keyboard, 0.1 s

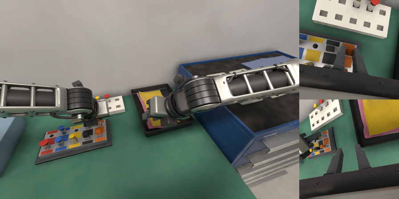R 3 335 311, -50 76 42, 87 42 26, 29. L -204 393 361, -16 84 52, 96 0 29, 17. Base. Head -20 40. Camera 466, 0 64 77, 100 0 0

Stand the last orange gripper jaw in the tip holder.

L> f1 x17
